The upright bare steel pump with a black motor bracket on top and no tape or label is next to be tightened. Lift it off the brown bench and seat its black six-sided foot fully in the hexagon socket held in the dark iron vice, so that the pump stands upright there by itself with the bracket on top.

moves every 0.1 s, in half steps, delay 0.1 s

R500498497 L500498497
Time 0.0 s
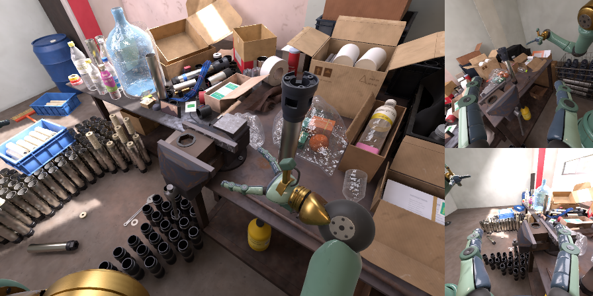C545 R504577314428507569569496573083t500451596i500549597e510611240 L390565323599507511508535407083t500550596i500451597e340601269

R500504497 L500504497
R499516499e499516504 L500516497e504520504
R499530499e500534506 L499530499e507538507
R499542499e499544504 L499542499e506548506
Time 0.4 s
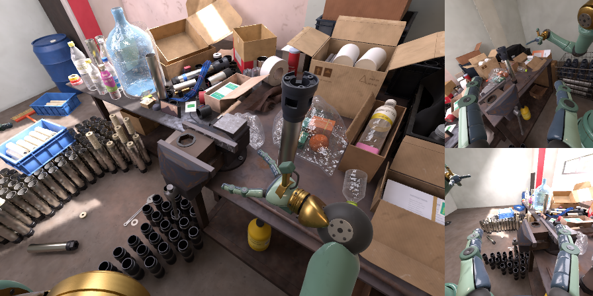C545 R504580314428507569569497573083t500451596i500549597e509612240 L390567323599507511508535407083t500550596i500451597e340603269

R500550497e493546502 L499550499e506552500
R500548497e493546502 L500550497e506550500
R500540497e497542503 L500542497e503546503
R500536497e500540503 L500538497e500542506
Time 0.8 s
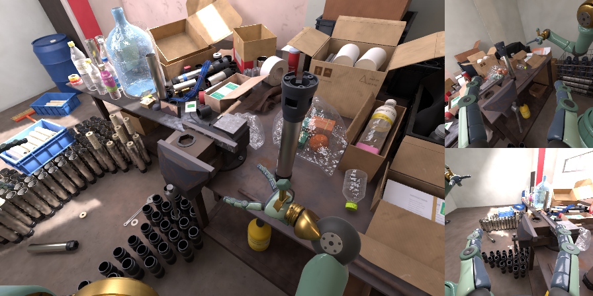C545 R504591314428507569569497573083t500450596i500549597e508622240 L390578323599507511508535407083t500550596i500451597e342614270

R499538499e500540503 L500538497e502544504
R499538499e500540503 L499538499e502544504
R500540497e499540501 L499538499e502544504
R500538497e499540504 L500536497e502544504
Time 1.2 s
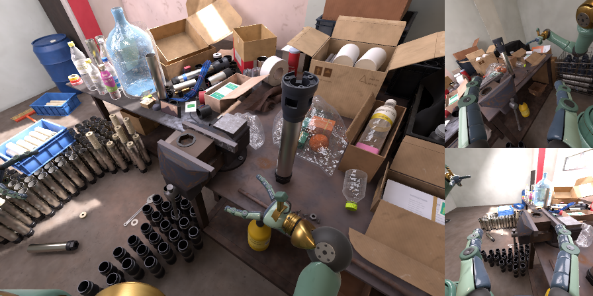C545 R504599314428507569569497573083t500450596i500549597e508631241 L390587323599507511508535407083t500550596i500451597e342623270

R500530497e503538506 L501528496e500540508
R500514497e506526506 L500514497e500528511
hold
hold
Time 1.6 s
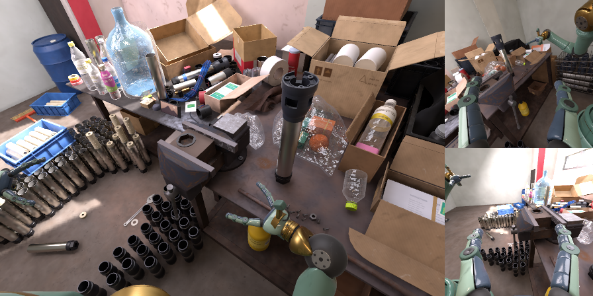C545 R504605314428507569569497573083t500450596i500549597e509639242 L390592323599507511508535407083t500550596i500451597e342632272

L498500496
hold
hold
R504502504500502500500
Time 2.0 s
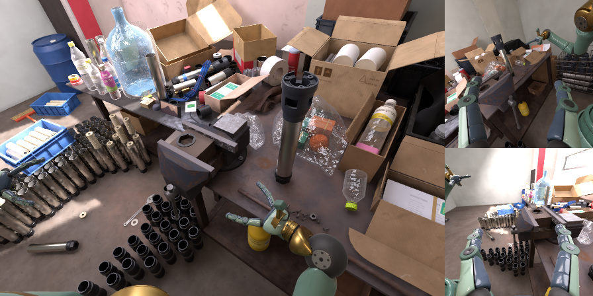C545 R504605314428507569569497573083t500450596i500549597e508639242 L390592323599507511508535407083t500550596i500451597e342631272

R513506515500504500500
R525510529500510500500
R535516539500514500500
R542518548501520501500
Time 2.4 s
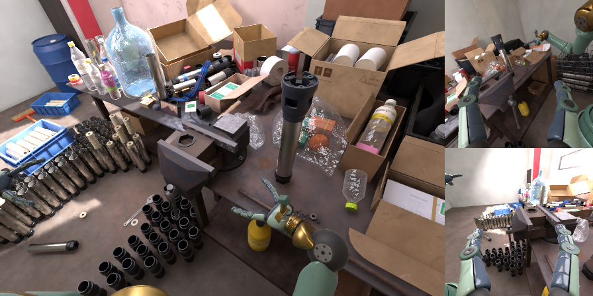C545 R508607319431507572572497569083t500450596i500549597e509639244 L390592323599507511508535407083t500550596i500451597e342631272

R548520557501526501500
R551522560501530501500
R551524562499534501500
R551524562499536501500
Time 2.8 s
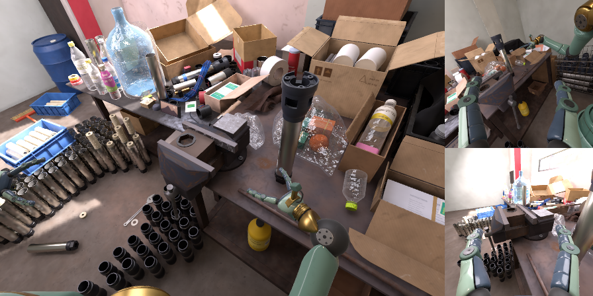C545 R519611332447506584585497553083t500450596i500549597e511639249 L390592323599507511508535407083t500550596i500451597e342631272

R551522562501536501500
R551522562501534501500
R552524561500534503500
R551522560500532503500
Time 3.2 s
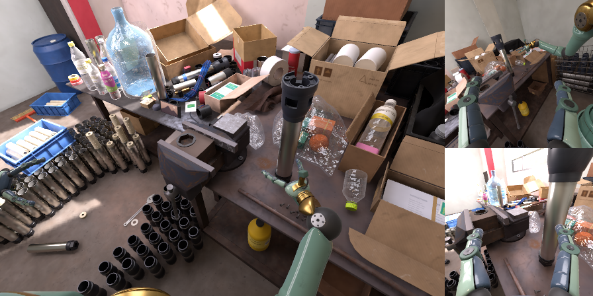C545 R531617347470505595595499530083t500450596i500549597e511639256 L390592323599507511508535407083t500550596i500451597e342632272

R547520558500528500500
R542518551500522500500
R535514542500516500500
R526510530500512500500
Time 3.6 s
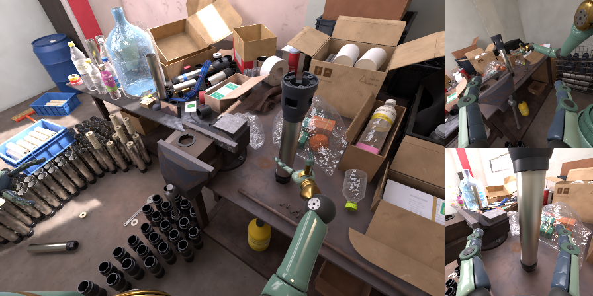C545 R542622359489505599599500511083t500450596i500549597e511637266 L390592323599507511508535407083t500550596i500451597e342632272

R517506519500508500500
R510504510
R503500503
hold
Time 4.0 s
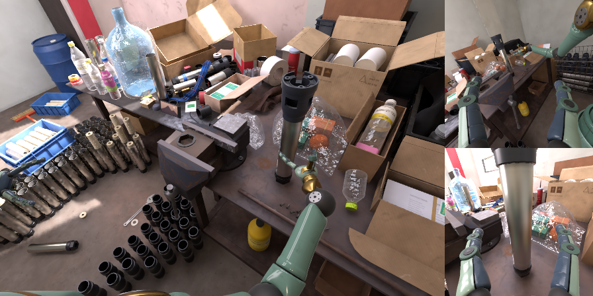C545 R546623363494505600600500506083t500450596i500549597e511636271 L390592323599507511508535407083t500550596i500451597e342632272

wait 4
R498496496
hold
hold
R499498499
R497498511
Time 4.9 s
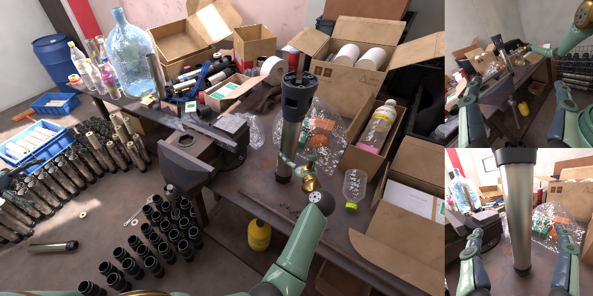C545 R545623363494505600600500507083t500450596i500549597e512636271 L390592323599507511508535407083t500550596i500451597e342632272

R496500530
R495500543
R494500550
R496500554
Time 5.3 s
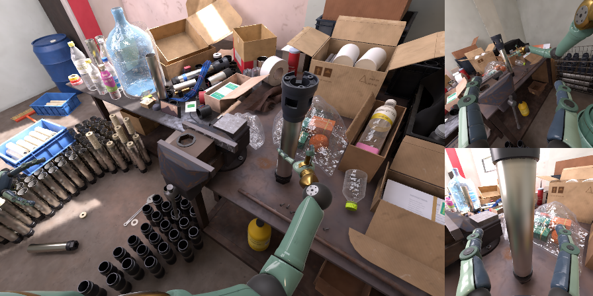C545 R545624369494505600600500507083t500450596i500549597e511634276 L390592323599507511508535407083t500550596i500451597e342632272

R496500557
R496500551
R495500543
R497500533
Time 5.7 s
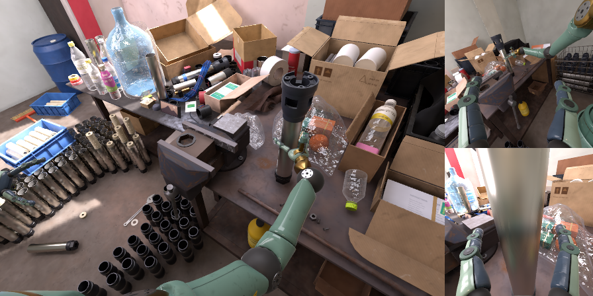C545 R544624382493505600600500507083t500450596i500549597e510628288 L390592323599507511508535407083t500550596i500451597e342632272

R496500524t500504500i500494500
R496498516t500512500i500488500
R497498509t500512500i500489500
Rt500510499i500490499
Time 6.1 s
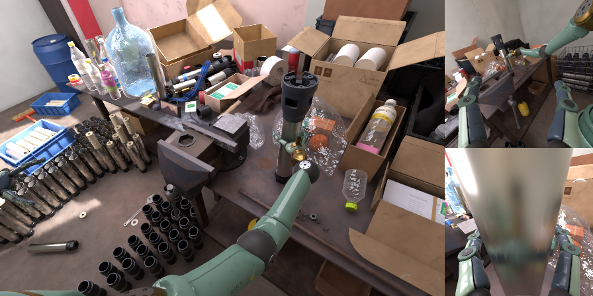C545 R544625388493505600600500507077t500455597i500543597e508624294 L390592323599507511508535407083t500550596i500451597e342632272

Rt500507500i500489500
Rt500505500i500489500
Rt500505500i500488500
Rt500505500i500488500
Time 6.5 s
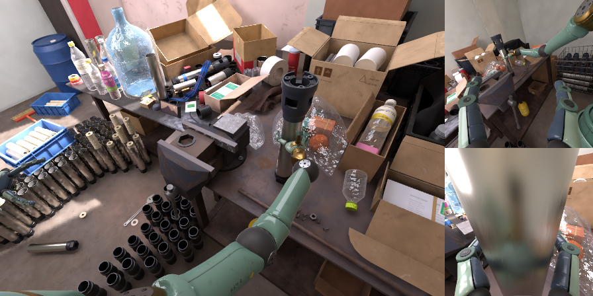C545 R544625388493505600600500507052t500467597i500530597e508623295 L390592323599507511508535407083t500550596i500451597e342632272

Rt500506500i500488500
R497496497t500508500i500501500
R497496497t500502500i500490498
Rt500514498i500473489
